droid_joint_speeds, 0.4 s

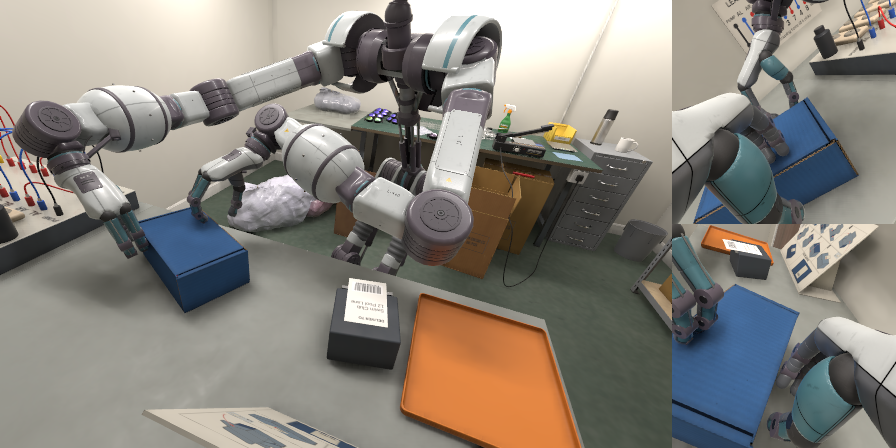R joints 91 22 -61 55 99 -84 -60, 832 -67 83, -20 0 -98, 0 100 0, 32, tips 21 32 153, 29 84 155, 6 84 154. L joints 78 27 -74 121 12 -97 77, 649 -52 104, 21 0 -98, -98 -2 -21, 60, tips 21 -18 153, 30 -98 154, 6 -99 154. Torso joints 472. Base. Camera 918 604 491, -62 -59 -51, -72 69 9

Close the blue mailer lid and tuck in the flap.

[0.00, 0.00, 0.00, -0.01, 0.00, 0.00, 0.00, 0.73, 0.000, 0.000, 0.000, 0.000, 0.000, 0.000, 0.000, 0.000, 0.000, -0.02, 0.00, -0.01, -0.02, -0.02, 0.02, 0.00, 0.50, 0.000, 0.000, 0.000, 0.000, 0.000, 0.000, 0.000, 0.003, 0.001, 0.000, 0.000, 0.000, 0.000]
